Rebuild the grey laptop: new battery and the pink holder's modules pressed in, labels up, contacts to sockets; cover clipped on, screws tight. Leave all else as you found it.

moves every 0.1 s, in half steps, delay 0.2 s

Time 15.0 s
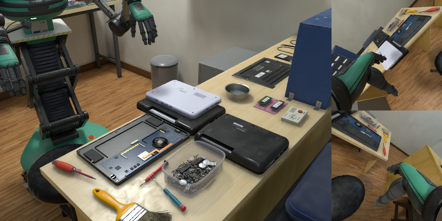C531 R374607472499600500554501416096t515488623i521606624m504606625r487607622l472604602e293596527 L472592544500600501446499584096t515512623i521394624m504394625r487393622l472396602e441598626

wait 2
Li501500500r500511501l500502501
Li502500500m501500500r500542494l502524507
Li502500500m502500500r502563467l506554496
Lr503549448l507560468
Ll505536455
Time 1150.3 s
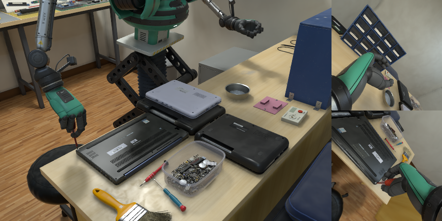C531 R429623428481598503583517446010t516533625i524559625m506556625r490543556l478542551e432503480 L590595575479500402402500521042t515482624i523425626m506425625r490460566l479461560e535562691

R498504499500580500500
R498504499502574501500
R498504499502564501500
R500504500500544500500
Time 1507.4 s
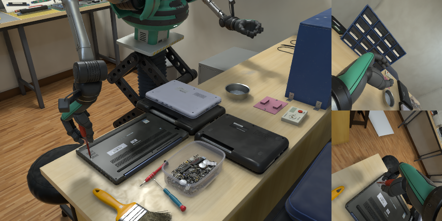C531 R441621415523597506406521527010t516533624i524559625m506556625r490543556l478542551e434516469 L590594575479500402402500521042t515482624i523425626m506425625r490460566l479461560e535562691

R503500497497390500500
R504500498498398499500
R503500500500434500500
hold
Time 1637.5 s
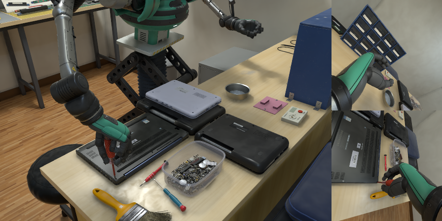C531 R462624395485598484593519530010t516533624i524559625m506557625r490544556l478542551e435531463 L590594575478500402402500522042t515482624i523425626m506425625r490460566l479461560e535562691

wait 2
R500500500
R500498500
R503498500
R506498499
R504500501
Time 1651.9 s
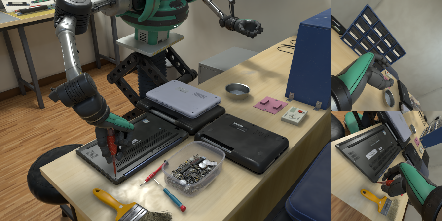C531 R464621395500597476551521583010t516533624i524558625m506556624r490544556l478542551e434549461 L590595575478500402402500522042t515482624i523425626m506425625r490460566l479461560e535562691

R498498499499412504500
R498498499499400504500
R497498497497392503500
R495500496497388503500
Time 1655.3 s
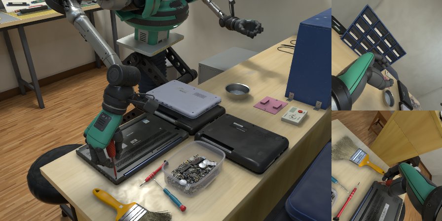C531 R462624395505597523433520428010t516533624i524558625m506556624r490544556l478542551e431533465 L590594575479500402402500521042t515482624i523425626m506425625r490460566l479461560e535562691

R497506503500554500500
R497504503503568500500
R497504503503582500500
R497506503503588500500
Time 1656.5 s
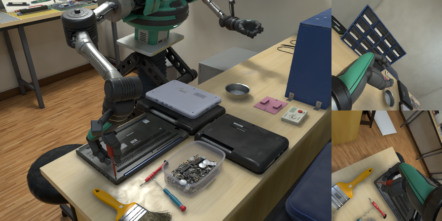C531 R462624396523597503409521537010t516533624i524558625m506556625r490544556l478542551e438557460 L590595575479500402402500521042t515482624i523425626m506425625r490460566l479461560e535562691

R500504500502508501500
R500504500502524501500
R499504502500540500500
R500506503500554500500
R500506503500570500500
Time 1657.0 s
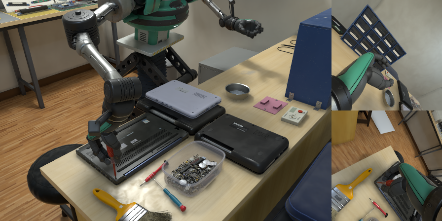C531 R462624396523597501412520544010t516533624i524558625m506556625r490544556l478542551e439559460 L590595575479500402402500521042t515482624i523425626m506425625r490460566l479461560e535562691

R502504504502582501500
R500504503502588501500
R503506503501588498500
R503506503501580498500
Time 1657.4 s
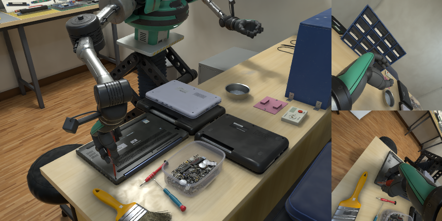C531 R463624396521597490442521579010t516532624i524558625m506556625r490544556l478542551e442562459 L590595575479500402402500521042t515482624i523425626m506425625r490460566l479461560e535562691

R502504501502568501500
R502504501502546501500
R499504502503522500500
hold
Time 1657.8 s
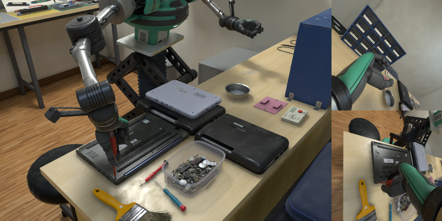C531 R463624396512597480494521598010t516532624i524558625m506556625r490544556l478542551e442562460 L590595575479500402402500521042t515482624i523425626m506425625r490460566l479461560e535562691

R499504502500502500500
hold
hold
hold
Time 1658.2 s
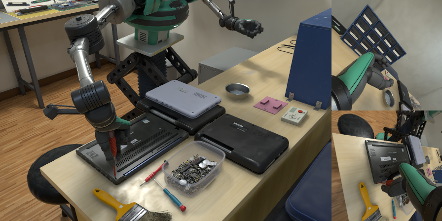C531 R463624396510597479504521598010t516533624i524558625m506556625r490544556l478542551e440562460 L590595575479500402402500521042t515482624i523425626m506425625r490460566l479461560e535562691

R500506500502508501500
R501506498502522501500
R503504500500540500500
R503506500501556498500
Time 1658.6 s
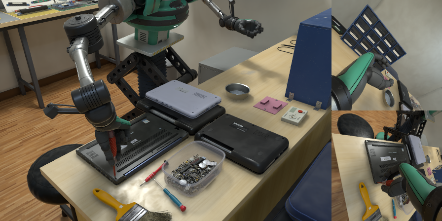C531 R463624396509597479506521598010t516533624i524558625m506556625r490544556l478542551e440562460 L590595575479500402402500521042t515482624i523425626m506425625r490460566l479461560e535562691

R501506498501570498500
R512496492501572496500
R505504497503548500500
R499506502
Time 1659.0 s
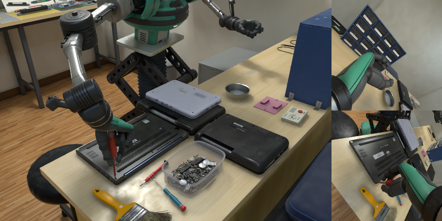C531 R463624396501597477542521588010t516533624i524558625m506556625r490544556l478542551e436558461 L590595575478500402402500522042t515482624i523425626m506425625r490460566l479461560e535562691

R497506503
hold
hold
R497504503e495508503
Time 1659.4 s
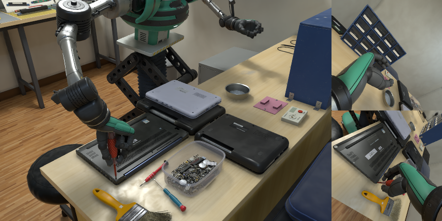C531 R464624395496597477559521578010t516533624i524558625m506556625r490544556l478542551e434551462 L590595575479500402402500521042t515482624i523425626m506425625r490460566l479461560e535562691

R495502503e491512508
hold
hold
hold
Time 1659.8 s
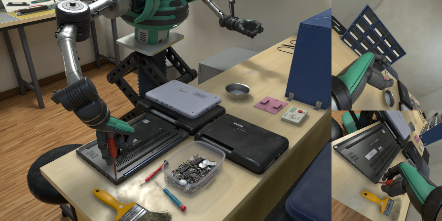C531 R463624396496597477559520578010t516533624i524558625m506556625r490544556l478542551e433553462 L590594575479500402402500521042t515482624i523425626m506425625r490460566l479461560e535562691

hold
R498500499
hold
hold
hold
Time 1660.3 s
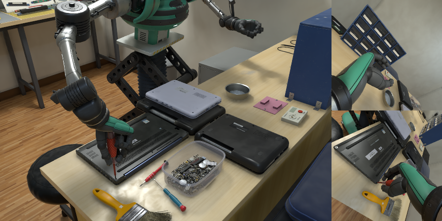C531 R463624396496597477559520578010t516533624i524558625m506556625r490544556l478542551e433553462 L590595575479500402402500521042t515482624i523425626m506425625r490460566l479461560e535562691

hold
R500500497
hold
hold
hold
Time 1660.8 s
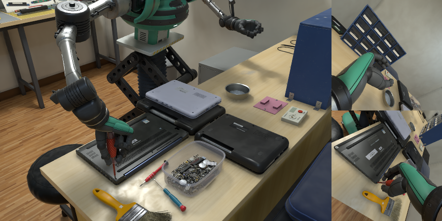C531 R463624396496597478559520578010t516533624i524558625m506556625r490544556l478542551e433553462 L590594575479500402402500521042t515482624i523425626m506425625r490460566l479461560e535562691

R502500501t501518493i498491497m500495497
R503500503
hold
hold
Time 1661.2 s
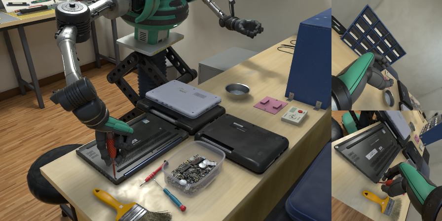C531 R463624396496597478559520578010t516533624i524558625m506556625r490544556l478542551e434553462 L590594575479500402402500521042t515482624i523425626m506425625r490460566l479461560e535562691

hold
R501500498
R503500497
Re503494500
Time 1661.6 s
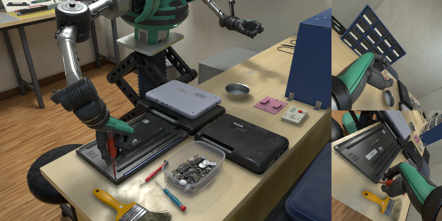C531 R463624396496597478559520578010t516533624i524558625m506556624r490544556l478542551e433553462 L590594575479500402402500521042t515482624i523425626m506425625r490460566l479461560e535562691

hold
hold
hold
R501492498e496498505
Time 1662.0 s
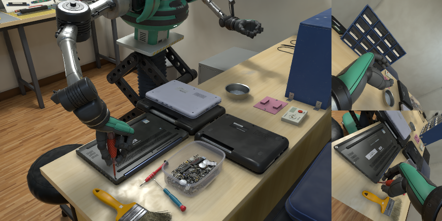C531 R463624396496597478559520578010t516533624i524558625m506556624r490544556l478542551e434552462 L590595575478500402402500522042t515482624i523425626m506425625r490460566l479461560e535562691

R500484500498498499500e496486499
R499488502500486500500e515454491
R499494502500470500500e538440482 Le496504499
R500502500500462500500
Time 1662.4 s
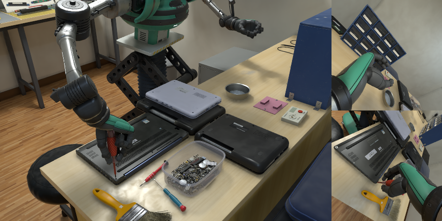C531 R464622395497597477558520579010t516533624i524558625m506556624r490544556l478542551e434551462 L590594575479500402402500521042t515482624i523425626m506425625r490460566l479461560e535562691

R503498500500462500500
R497502503500462500500
R496500502500444500500
R496500502497420500500
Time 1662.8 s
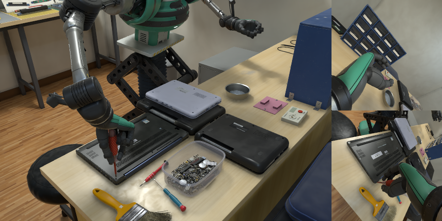C531 R464622395502597477535521591010t516533624i524558625m506556624r490544556l478542551e441543458 L590595574479500402402500521042t515482624i523425626m506425625r490460566l479461560e535563691

R499498502497402500500
R497498500498396499500
R496500499500396500500
R494500498500396500500
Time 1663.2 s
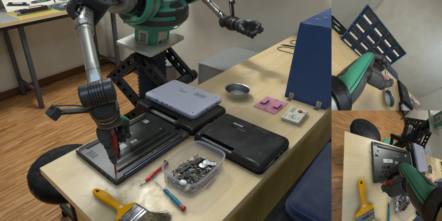C531 R464622396516597482477522595010t516533624i524558625m506556624r490544556l478542551e448540456 L590595575479500402402500521042t515482624i523425626m506425625r490460566l479461560e535563691

R495498496498396499500
R495498496498396499500
R498498496498396499500
R498498496498396499500
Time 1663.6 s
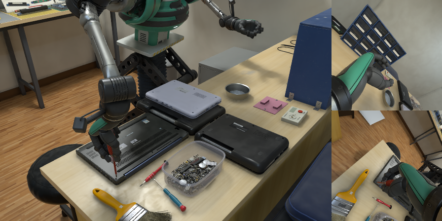C531 R463622396525597498418522553010t516533624i524558625m506556624r490544556l478542551e448537457 L590594575478500402402500522042t515482624i523425626m506425625r490460566l479461560e535563691

R500500497498396499500
R501502496500396500500
R501502496500396500500
R501502496500398500500
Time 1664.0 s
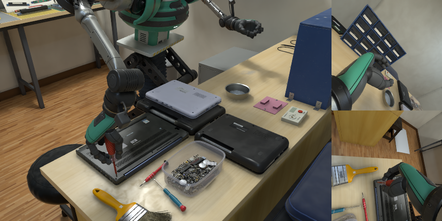C531 R463622396520597516405523481010t516533624i524558625m506557624r490544556l478542551e441533460 L590594575478500402402500522042t515482624i523425626m506425625r490460566l479461560e535563691

R501500498500424500500
R500498500500464500500
hold
hold
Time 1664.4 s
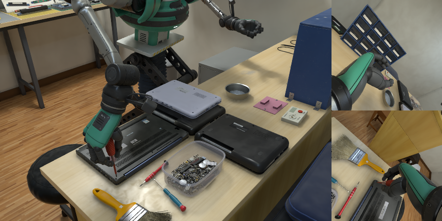C531 R462622395506596526434523429010t516533624i524558625m506557624r490544556l478542551e438526463 L590594575478500402402500522042t515482624i523425626m506425625r490460566l479461560e535563691

hold
Re490508500
Re479522501
Re473528504
R500502500e476534504
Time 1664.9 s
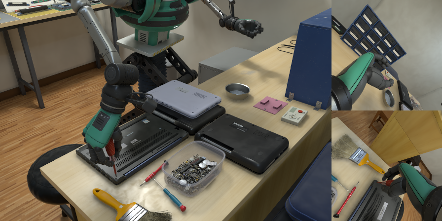C531 R462622395506596526434524428010t516533624i524558625m506557624r490544556l478542551e437526464 L590595575479500402402500521042t515482624i523425626m506425625r490460566l479461560e535563691

Re479532504
Re482530503
Re483526505
Re486524504
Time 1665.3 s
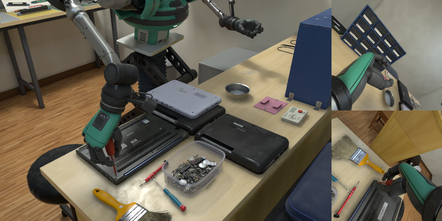C531 R462622395506596526434524429010t516533624i524558625m506557624r490544556l478542551e432532464 L590595575479500402402500521042t515482624i523425626m506425625r490460566l479461560e535562691

Re489520504
Re489520504
hold
Re492516504
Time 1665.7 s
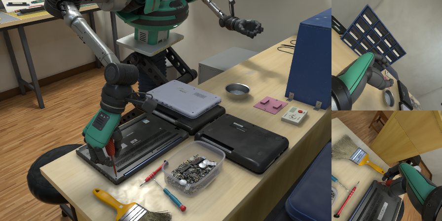C531 R462622395506596526434524429010t516533624i524558625m506557624r490544556l478542551e429537465 L590595575478500402402500522042t515482624i523425626m506425625r490460566l479461560e535562691

hold
Re492518504
hold
R503498500
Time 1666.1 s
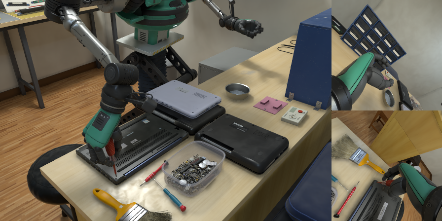C531 R462622395506596526434524429010t516533624i524558625m506557624r490544556l478542551e427540466 L590595575478500402402500522042t515482624i523425626m506425625r490460566l479461560e535562691

hold
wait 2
R500502497
R498506496
R497508497
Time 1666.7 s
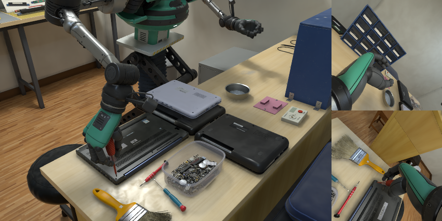C531 R462622395506596526434524429010t516533624i524558625m506557624r490544556l478542551e427542466 L590595575479500402402500521042t515482624i523425626m506425625r490460566l479461560e535562691

R498506499
hold
R500500500
hold
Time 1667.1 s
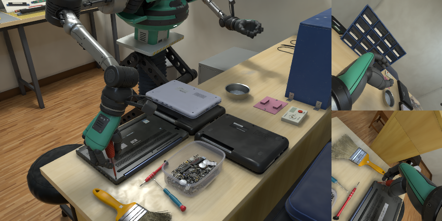C531 R462624394506596526434524429010t516533624i524558625m506556624r490544556l478542551e427543465 L590595575479500402402500521042t515482624i523425626m506425625r490460566l479461560e535562691

hold
R500502500500502500500
R499502502500508500500
R499504502500514500500
R499504502500518500500
R499504502500520500500t502517494i497490496m500495498
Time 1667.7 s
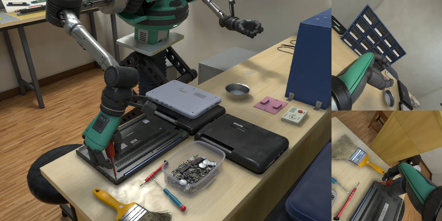C531 R462624395507596526432524430010t516533624i524558625m506556624r490544556l478542551e428543465 L590595575479500402402500521042t515482624i523425626m506425625r490460566l479461560e535562691

R499504502500520500500
R502506501500522500500
R500506503500524500500
R499504502500528500500
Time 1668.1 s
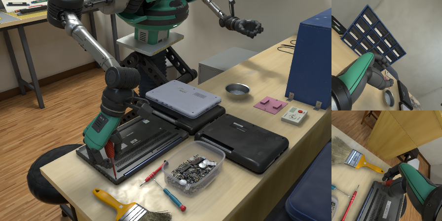C531 R462624395511596524423523440010t516532624i524558625m506556624r490544556l478542551e429544465 L590595575479500402402500521042t515482624i523425626m506425625r490460566l479461560e535562691

R500504500503530500500
R500506500503532500500
R499506502500534500500
R499504502500536500500
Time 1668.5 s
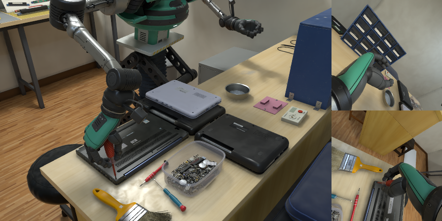C531 R462624395515596522413523456010t516532624i523558625m506556624r490544556l478542551e430545463 L590595575479500402402500521042t515482624i523425626m506425625r490460566l479461560e535562691

R499504502502536501500i498491497m500496498
R500504500503538500500
R502506501501538498500
R500504503500536500500
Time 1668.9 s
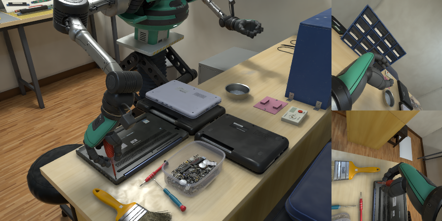C531 R461624395520596517405523480010t516532624i523558625m506556624r490544556l478542551e433548462 L590595575479500402402500521042t515482624i523425626m506425625r490460566l479461560e535562691

R500504503500536500500
R500504500500534500500
R500504500500530500500
R500504500500528500500
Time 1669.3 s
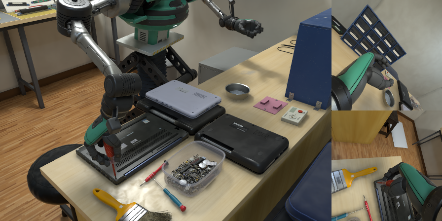C531 R462624396524596511403524506010t516532624i523558625m506556624r490544556l478542551e435549461 L590595575479500402402500521042t515482624i523425626m506425625r490460566l479461560e535562691

R500506500500526500500
R501504498500526500500
R501504498500524500500
R501504498500518500500
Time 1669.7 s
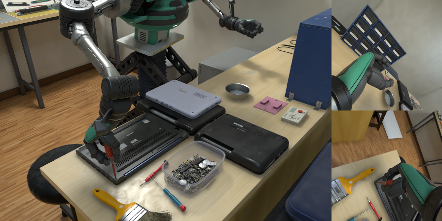C531 R461624396526596506406524526010t516532624i523558625m506556624r490544556l478542551e437551460 L590595575479500402402500521042t515482624i523425626m506425625r490460566l479461560e535562691

hold
hold
R500504500500502500500
R502506501500506500500
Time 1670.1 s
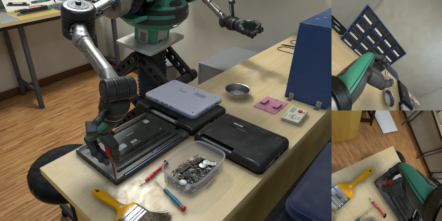C531 R462624396527596503410524537010t516532624i523558625m506556624r490544556l478542551e438551460 L590595575479500402402500521042t515482624i523425626m506425625r490460566l479461560e535562691

R502504501500512500500
R502504501500516500500
R503504500500518500500
R502506501503520500500
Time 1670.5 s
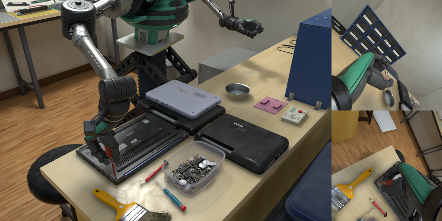C531 R462624396527596501412524541010t516532624i523558625m506556624r490544556l478542551e438552460 L590595575479500402402500521042t515482624i523425626m506425625r490460566l479461560e535562691

R502504501501520498500
R502504501500522500500
R500504500500526500500
R500504500500530500500
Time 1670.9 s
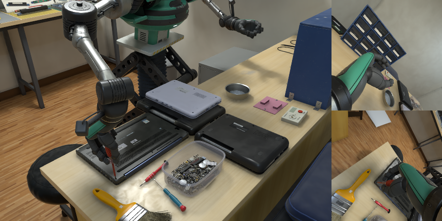C531 R462624396527596498419524553010t516532624i523558625m506556624r490544556l478542551e439552459 L590595575479500402402500521042t515482624i523425626m506425625r490460566l479461560e535562691

R502506501502532501500
R502504501502534501500
R502504501500534500500
R502506501501536498500
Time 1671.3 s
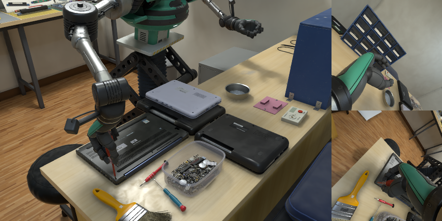C531 R462624396526596492431524569010t516532624i523558625m506556624r490544556l478542551e440553459 L590595575479500402402500521042t515482624i523425626m506425625r490460566l479461560e535562691

R502504501501538498500
R502504501500538500500t501518495m500496499
R500504500500536500500
R500506500502536501500
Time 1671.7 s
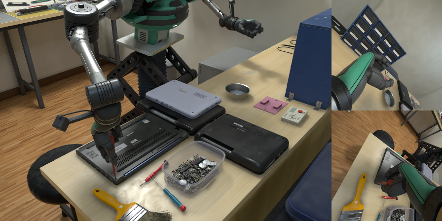C531 R462624396523596486452524584010t516532624i523558625m506556624r490544556l478542551e440553459 L590595575479500402402500521042t515482624i523425626m506425625r490460566l479461560e535562691

R502506501502536501500
R502504501500534500500
R500506500500530500500
R500506500501526498500
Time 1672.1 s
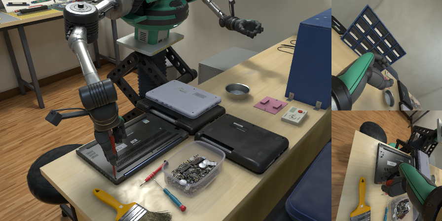C531 R462624397518596481475524594010t515532624i523558625m506556625r490544556l478542551e440553459 L590595575479500402402500521042t515482624i523425626m506425625r490460566l479461560e535562691

R500504500500526500500
R500504500502524501500
R500506500502522501500
R500506500500514500500
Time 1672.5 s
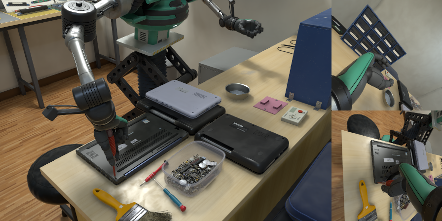C531 R462624397514596477495524597010t515532624i523558625m506557625r490544556l478542551e438552460 L590595575479500402402500521042t515482624i523425626m506425625r490460566l479461560e535562691

hold
hold
hold
R500504500
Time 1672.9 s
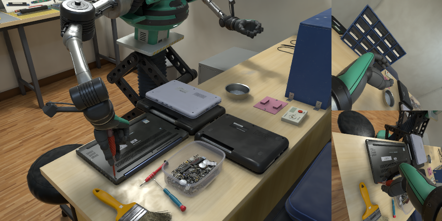C531 R462624397512596475505524597010t515532624i523558625m506557625r490544556l478542551e437552460 L590595575479500402402500521042t515482624i523425626m506425625r490460566l479461560e535562691

R501502498
R501502498
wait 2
R502502501
R503500503
Ri499492497m500495498
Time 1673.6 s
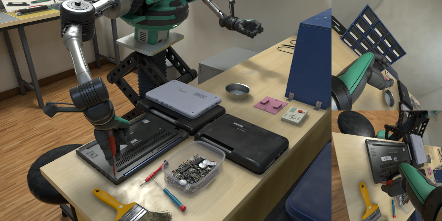C531 R462624397511596476505524597010t516533624i523558625m506557625r490544556l478542551e437552460 L590594575478500402402500522042t515482624i523425626m506425625r490460566l479461560e535562691

hold
hold
hold
R500500497
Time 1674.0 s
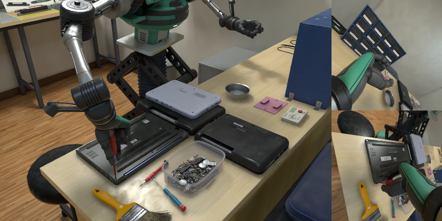C531 R463624397511596476505524597010t516533624i524558625m506557625r490544556l478542551e437551460 L590594575479500402402500521042t515482624i523425626m506425625r490460566l479461560e535562691

hold
hold
hold
R500502500500504500500
R500504500500510500500
